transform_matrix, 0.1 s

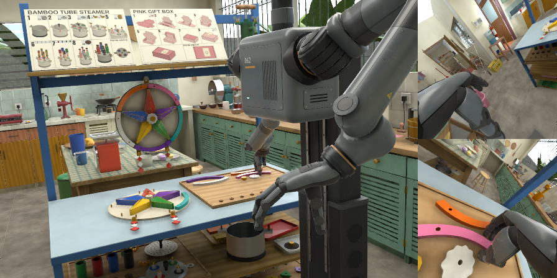R -274 -733 845, 0 0 -100, -37 -93 0, 32, tips 17 23 124, 26 70 125, 6 71 124, -13 40 67. L 300 368 1083, 18 -10 -98, -86 47 -20, 96, tips 17 13 122, 29 -106 123, 6 -107 125, -18 -107 121. Base. Camera 698 952 1381, -38 -91 -18, -92 40 -7
right matrix: 0.927 -0.375 -0.004 -0.274 -0.375 -0.927 0.005 -0.733 -0.005 -0.003 -1.000 0.845; gripper: 0.032; thumb: 0.017 0.023 0.124; index: 0.026 0.070 0.125; middle: 0.006 0.071 0.124; ring: -0.013 0.040 0.067
left matrix: -0.481 -0.859 0.176 0.300 -0.877 0.471 -0.098 0.368 0.001 -0.202 -0.979 1.083; gripper: 0.096; thumb: 0.017 0.013 0.122; index: 0.029 -0.106 0.123; middle: 0.006 -0.107 0.125; ring: -0.018 -0.107 0.121
base: 0.000 0.000 0.000

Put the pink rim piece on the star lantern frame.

right matrix: 0.927 -0.374 -0.004 -0.275 -0.374 -0.927 0.005 -0.733 -0.005 -0.003 -1.000 0.845; thumb: 0.017 0.022 0.124; index: 0.025 0.070 0.125
